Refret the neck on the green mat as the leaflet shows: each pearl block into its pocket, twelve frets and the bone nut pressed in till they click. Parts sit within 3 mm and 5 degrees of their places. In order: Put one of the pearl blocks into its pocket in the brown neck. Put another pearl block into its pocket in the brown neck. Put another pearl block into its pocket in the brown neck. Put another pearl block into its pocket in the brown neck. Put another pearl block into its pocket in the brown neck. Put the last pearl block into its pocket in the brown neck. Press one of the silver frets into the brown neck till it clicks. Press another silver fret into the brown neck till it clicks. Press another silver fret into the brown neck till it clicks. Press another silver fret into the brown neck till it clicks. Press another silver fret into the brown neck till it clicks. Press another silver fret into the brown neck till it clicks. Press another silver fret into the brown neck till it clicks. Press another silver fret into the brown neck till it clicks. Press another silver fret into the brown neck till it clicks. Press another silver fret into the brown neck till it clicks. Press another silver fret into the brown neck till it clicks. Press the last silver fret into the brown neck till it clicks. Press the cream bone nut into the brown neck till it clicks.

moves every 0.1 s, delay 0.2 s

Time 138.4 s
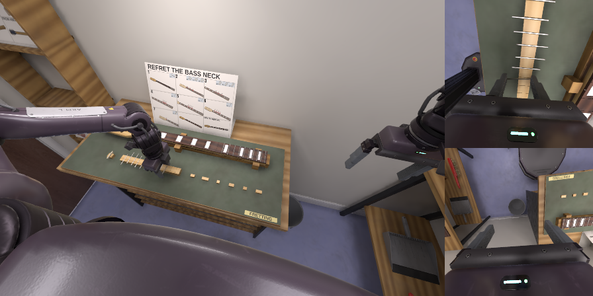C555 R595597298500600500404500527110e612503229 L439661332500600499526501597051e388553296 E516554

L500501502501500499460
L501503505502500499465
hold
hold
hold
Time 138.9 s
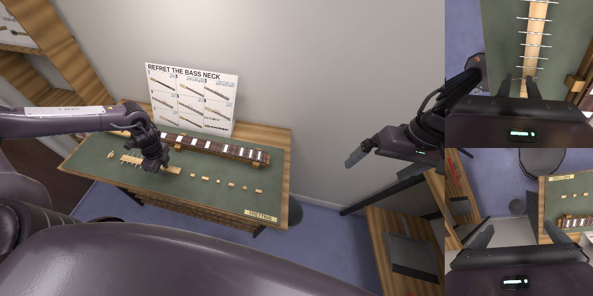C555 R595597299500600500404500527110e612503230 L439659332499600498526503596030e387553297 E516554

hold
hold
hold
hold
hold
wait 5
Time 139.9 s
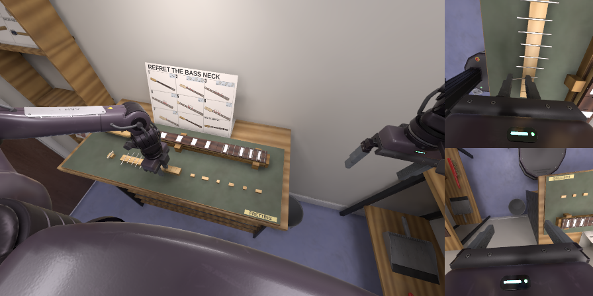C555 R595597299500600500404500527110e612503230 L439659332499600498526503596026e387553297 E516554

hold
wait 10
L501504507501499500510
L501504507501499500517
L501503508503499499500
L502503509504499499527
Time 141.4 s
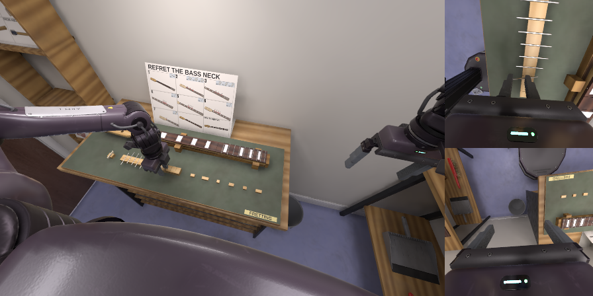C555 R595597299500600500404500527110e612503230 L439659332499600497526503597025e388553297 E516554

L502503508
L500500504501500499520
L500497502
L499497501501500500508
L499498502
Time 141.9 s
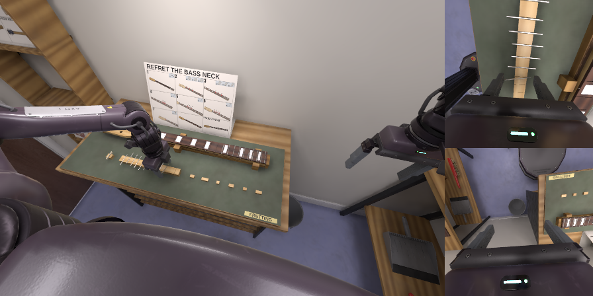C555 R595597298500600499404500527110e612503227 L439660333500600500525500597064e387553294 E516554

L500499503
L501500502
hold
hold
hold
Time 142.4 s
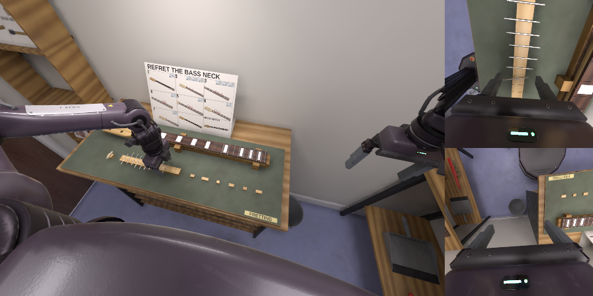C555 R595597298500600500404500527110e612503228 L439659335500600501525499597072e388553296 E516554

hold
hold
hold
hold
hold
hold
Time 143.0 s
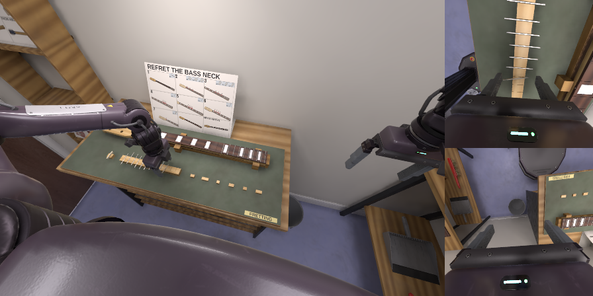C555 R595597298500600500404500527110e612503228 L439659335500600501525499597072e388553296 E516554

L500501498495500501500
L500502497489501503500
L501502496486501504500
L501503496485500504500
L501502496486499504500
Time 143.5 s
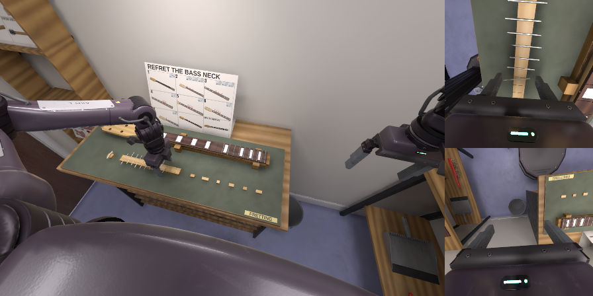C555 R595597298500600500404500527110e612503228 L439660335497599487526513596072e394553302 E516554

L500501496489500503500
L500500497494500501500
hold
hold
L500500498500500501460
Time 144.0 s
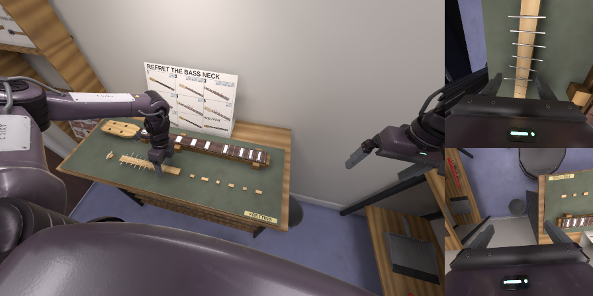C555 R594597298500600500404500527110e612503227 L439661333493595471524530592072e401555308 E516554

L500500499500500501460
L500500499500500500460
hold
L500499499501500500460
L500499499501500500490
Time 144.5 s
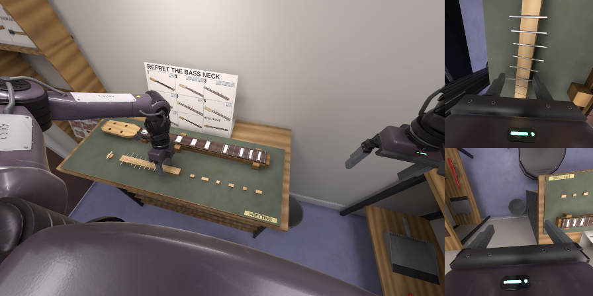C555 R594597298500600500404500527110e612503228 L439661333492595471524531592059e402555309 E516554

L500499499500500500490
L500499499500500500490
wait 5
L499498498
L499497497
L499496496
